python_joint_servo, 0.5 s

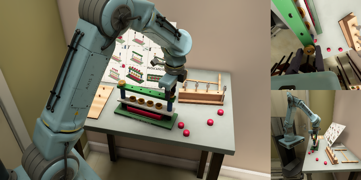R joints 0 28 3 104 -17 57 63, 552 22 148, 0 0 -100, 96 28 0, 36. Torso joints 523. Base. Camera -27 -457 736, 50 60 -62, 75 -66 -3
arm.servo_j([-0.006, 0.487, 0.050, 1.807, -0.294, 0.990, 1.099])
arm.gripper.move(0.036)
torso.move(0.523)
base.move(0.000, 0.000, 0.000)

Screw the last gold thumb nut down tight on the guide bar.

arm.servo_j([0.164, 0.476, 0.312, 1.855, -0.448, 0.979, 0.158])
